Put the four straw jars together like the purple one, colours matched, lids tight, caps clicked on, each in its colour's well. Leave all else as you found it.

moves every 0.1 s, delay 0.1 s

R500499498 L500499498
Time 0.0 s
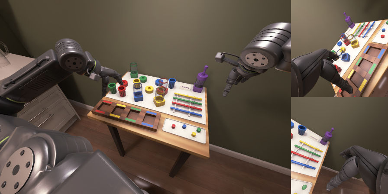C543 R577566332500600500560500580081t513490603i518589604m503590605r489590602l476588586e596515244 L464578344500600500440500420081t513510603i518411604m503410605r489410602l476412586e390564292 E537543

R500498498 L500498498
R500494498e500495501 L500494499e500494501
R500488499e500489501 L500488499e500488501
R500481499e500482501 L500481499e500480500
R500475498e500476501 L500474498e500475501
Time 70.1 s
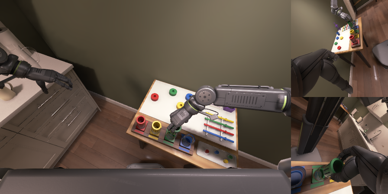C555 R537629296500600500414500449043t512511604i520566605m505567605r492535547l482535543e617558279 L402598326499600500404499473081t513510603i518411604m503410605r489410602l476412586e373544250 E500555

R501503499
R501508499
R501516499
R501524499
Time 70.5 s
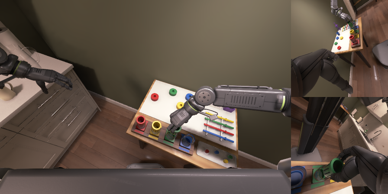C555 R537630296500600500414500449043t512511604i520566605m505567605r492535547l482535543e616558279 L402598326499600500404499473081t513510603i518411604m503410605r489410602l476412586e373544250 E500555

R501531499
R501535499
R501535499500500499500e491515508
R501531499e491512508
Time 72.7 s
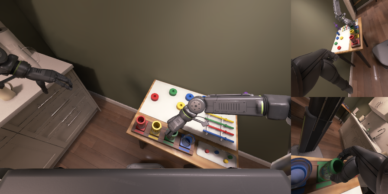C555 R537647296501600500414500448048t512508605i521569606m505569605r492535547l482535543e612565283 L402598326499600500404499473081t513510603i518411604m503410605r489410602l476412586e373544250 E500555

R504478502500504501500t500491500i500510500m500509500l500499502
R514473511500510500500r500498504l500498505
R527475523500516500500t500497500r500500505l500499503
R539487534500522500500i499501500r500500504
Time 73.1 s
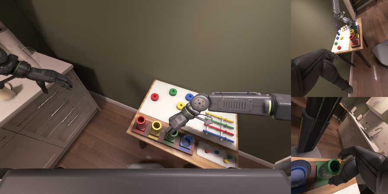C555 R538642297500600500413500452065t512501605i521578606m505578605r492534550l482534545e615563280 L402598326499600500404499473081t513510603i518411604m503410605r489410602l476412586e373544250 E500555

R547500542500527500500l501500501
R552510546500531500500r500500502l500500501e512497480
R553514548501533500500e509499484
R554515548501535500500l500500501e506501488
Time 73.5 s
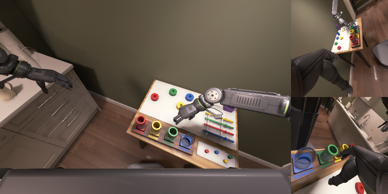C555 R552641311500600499402500480066t512500605i520579606m505578605r492534555l482533548e619561273 L402598326499600500404499473081t513510603i518411604m503410605r489410602l476412586e373544250 E500555

R554516548501536500500l500500501e504503491
R554516548501537499500l501499502
R554516548501537499500l500500501
R554516548501537499500l501500501
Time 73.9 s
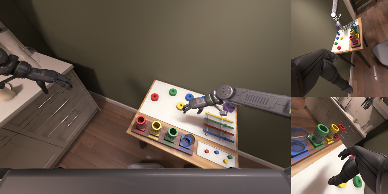C555 R566645324499600499401499513066t512500605i520579606m505579605r492534555l482533549e621562270 L402599326499600500404499473081t513510603i518411604m503410605r489410602l476412586e373544250 E500555

R554516548501536499500
R554516548501534499500
R553516548501532499500
R553516548501529499500e484516520
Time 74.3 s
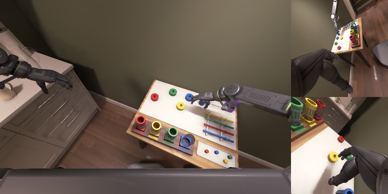C555 R585651341500600499415500553066t512500605i520579606m505579605r492534555l482533550e620565271 L402599326499600500404499473081t513510603i518411604m503410605r489410602l476412586e373544250 E500555

R550515546501526499500e480518524
R543512539501519499500e478519525
R533509530501512499500e479519522
R520506518
